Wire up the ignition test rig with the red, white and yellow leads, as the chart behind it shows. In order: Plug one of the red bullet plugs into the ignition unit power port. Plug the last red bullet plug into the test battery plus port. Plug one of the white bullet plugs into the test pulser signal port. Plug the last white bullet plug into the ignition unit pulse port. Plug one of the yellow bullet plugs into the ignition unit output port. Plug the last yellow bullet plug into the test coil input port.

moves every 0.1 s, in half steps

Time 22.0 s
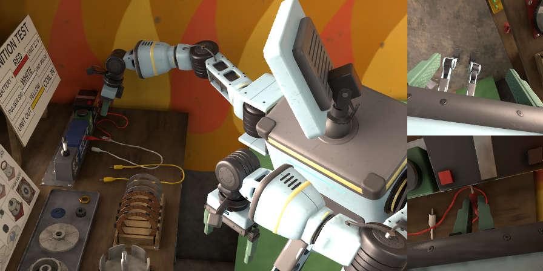C534 R431759657474596501504500600011e518691639 L533720464501600501428500569110e595674418

R488500502
R485500500
R480500502
R480500502
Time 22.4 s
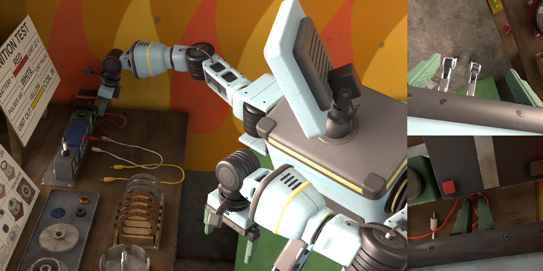C534 R428759657475597500504501600011e515691637 L533720464500600501428500569110e595674418

R476500503
R471500502
R478500503
hold
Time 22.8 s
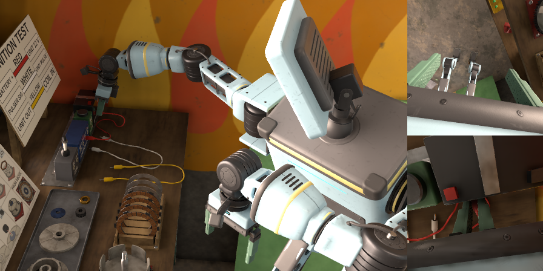C534 R427759657477597500503501600011e512692635 L534720464500600501428500569110e595674418

R490500503
R501502502
R502500501
hold
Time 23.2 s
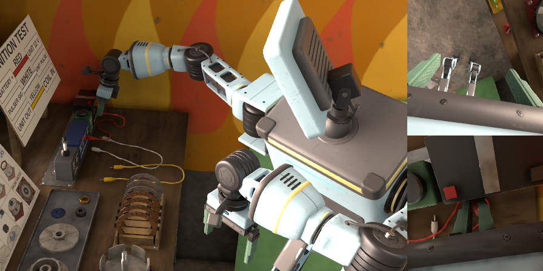C534 R427759657474597501504500600011e514692637 L533720464501600501428500569110e595674418

R501500502
hold
R501500502500500500515
hold
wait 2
